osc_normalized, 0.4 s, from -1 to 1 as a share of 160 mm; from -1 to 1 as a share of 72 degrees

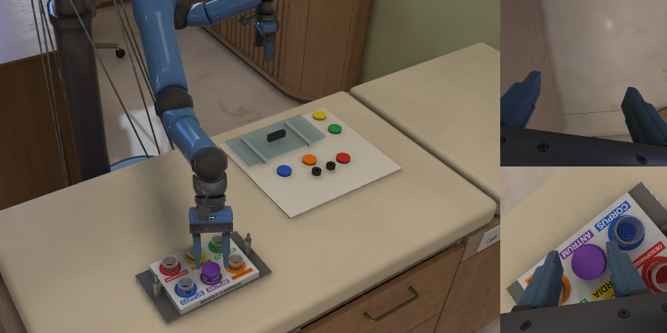R 78 -897 861, -11 -49 -86, -98 22 -1, 52. L 529 67 816, 0 0 -100, 0 100 0, 94. Base. Camera -171 -1821 1925, 26 73 -63, 95 -30 4

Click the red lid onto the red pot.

[0.403, 0.280, 0.149, -0.001, 0.002, -0.009, -0.10, 0.000, 0.000, 0.000, 0.000, 0.000, 0.000, -1.00, 0.000, 0.000, 0.000]
